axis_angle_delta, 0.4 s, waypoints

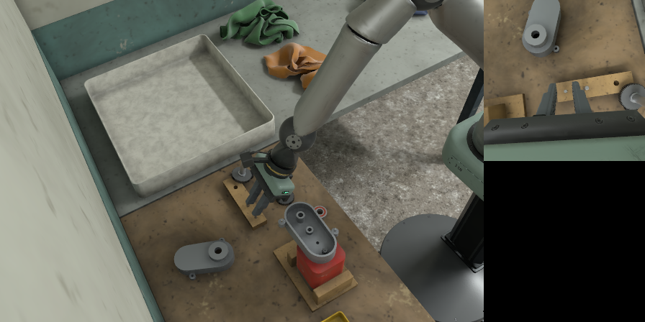R 600 -191 75, 50 -4 -86, -8 -100 0, 24. Camera 832 335 987, -23 -57 -79, -87 48 -9

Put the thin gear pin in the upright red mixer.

position: -0.1 -0.1 -3.1; rotation: -0.20 0.17 0.96 0.5
